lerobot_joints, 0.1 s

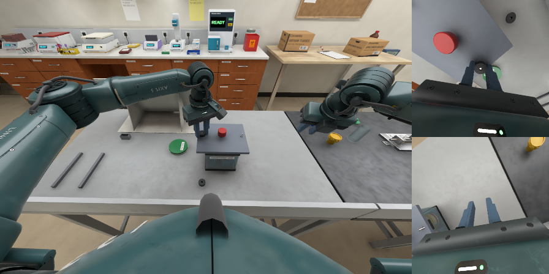R joints 93 72 -88 119 -109 82 63, 469 -330 180, 41 -10 -91, -25 -97 0, 26. L joints 89 17 -87 86 -92 93 -80, 481 30 142, 1 0 -100, -52 85 0, 25. Torso joints 468. Base. Camera 110 3 497, 70 2 -71, 3 -100 0
{"right_j1.pos": 93.1, "right_j2.pos": 71.5, "right_j3.pos": -88.4, "right_j4.pos": 118.8, "right_j5.pos": -108.7, "right_j6.pos": 81.7, "right_j7.pos": 62.9, "right_grip.pos": 24, "left_j1.pos": 88.5, "left_j2.pos": 17.1, "left_j3.pos": -86.6, "left_j4.pos": 85.8, "left_j5.pos": -91.9, "left_j6.pos": 92.7, "left_j7.pos": -79.8, "left_grip.pos": 23, "t1.pos": 467.5, "forward.pos": 0.0, "left.pos": 0.0, "turn_left.pos": 0.0}

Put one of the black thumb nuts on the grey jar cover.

{"right_j1.pos": 93.1, "right_j2.pos": 71.6, "right_j3.pos": -88.4, "right_j4.pos": 118.8, "right_j5.pos": -108.7, "right_j6.pos": 81.7, "right_j7.pos": 62.9, "right_grip.pos": 24, "left_j1.pos": 88.6, "left_j2.pos": 16.9, "left_j3.pos": -86.9, "left_j4.pos": 86.0, "left_j5.pos": -91.7, "left_j6.pos": 92.4, "left_j7.pos": -106.3, "left_grip.pos": 14, "t1.pos": 467.5, "forward.pos": -0.2, "left.pos": 0.3, "turn_left.pos": 0.0}
